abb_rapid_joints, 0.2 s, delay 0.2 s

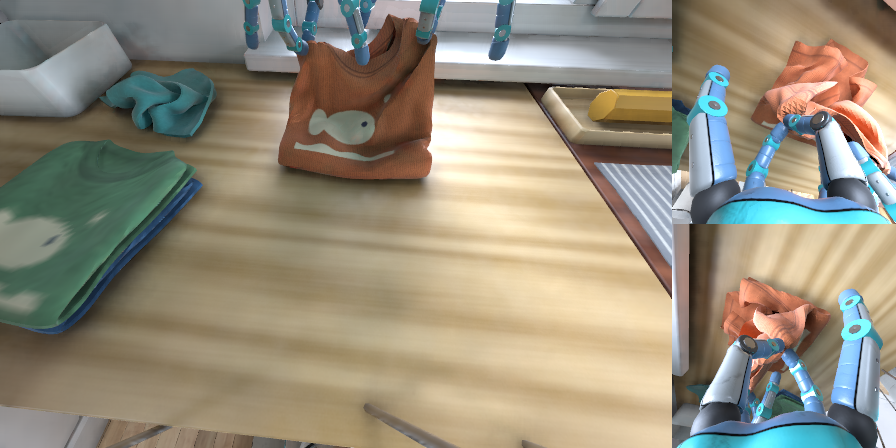R joints 80 38 -72 94 86 -84 -84, 468 -98 138, 1 5 -100, -91 41 2, 0, tips 0 -8 120, 76 0 122, 0 5 119, -75 0 122. L joints 88 27 -83 80 -88 77 45, 487 40 118, -1 -5 -100, 91 -41 1, 0, tips 0 8 120, 75 0 122, 0 -2 118, -75 0 122. Torso joints 400. Base. Head 0 56. Camera 148 0 239, 56 0 -83, 0 -100 0
T_ROB_R: MoveAbsJ [80.3,38.3,-72.4,94.3,85.9,-84.4,-84.4], vmax, fine, tool0;
T_ROB_R: g_MoveTo 0.0;
T_ROB_R: Set_thumb [0.0,-8.3,120.1];
T_ROB_R: Set_index [75.6,0.0,121.6];
T_ROB_R: Set_middle [0.0,5.0,118.6];
T_ROB_R: Set_ring [-75.1,0.0,122.3];
T_ROB_L: MoveAbsJ [88.0,27.5,-82.9,79.8,-87.7,77.1,44.8], vmax, fine, tool0;
T_ROB_L: g_MoveTo 0.0;
T_ROB_L: Set_thumb [0.0,8.2,120.3];
T_ROB_L: Set_index [75.3,0.0,121.9];
T_ROB_L: Set_middle [0.0,-2.3,117.6];
T_ROB_L: Set_ring [-75.1,0.0,121.8];
Set_torso [400.3];
Set_base [0.0,0.0,0.0];
Set_head [0.1,56.1];

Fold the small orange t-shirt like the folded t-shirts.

T_ROB_R: MoveAbsJ [80.3,40.3,-71.3,102.3,86.7,-86.0,-78.4], vmax, fine, tool0;
T_ROB_R: Set_thumb [0.0,15.4,101.1];
T_ROB_R: Set_index [75.7,0.0,121.5];
T_ROB_R: Set_middle [0.0,-24.8,89.6];
T_ROB_R: Set_ring [-75.4,0.0,122.1];
T_ROB_L: MoveAbsJ [88.6,30.5,-82.6,88.6,-87.9,77.4,50.9], vmax, fine, tool0;
T_ROB_L: Set_thumb [0.0,-15.6,100.3];
T_ROB_L: Set_index [75.8,0.0,121.7];
T_ROB_L: Set_middle [0.0,25.8,89.3];
T_ROB_L: Set_ring [-74.9,0.0,122.3];
Set_base [0.2,0.0,0.0];
